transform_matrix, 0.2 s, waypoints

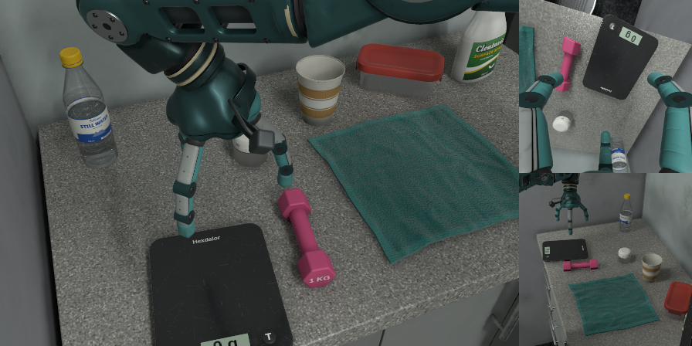R 529 -282 183, 0 0 -100, 100 -2 0, 138, tips 0 -78 153, 67 39 153, -67 39 153. Camera 521 171 608, -6 -73 -68, -99 10 -2
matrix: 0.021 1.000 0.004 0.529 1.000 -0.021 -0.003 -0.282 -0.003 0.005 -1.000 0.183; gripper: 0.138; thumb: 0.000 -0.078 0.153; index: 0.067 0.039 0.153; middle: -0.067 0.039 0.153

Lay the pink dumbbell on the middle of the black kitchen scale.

matrix: 0.117 0.993 0.027 0.529 0.993 -0.116 -0.016 -0.286 -0.013 0.029 -1.000 0.176; gripper: 0.121; thumb: 0.000 -0.069 0.153; index: 0.058 0.034 0.153; middle: -0.058 0.034 0.153
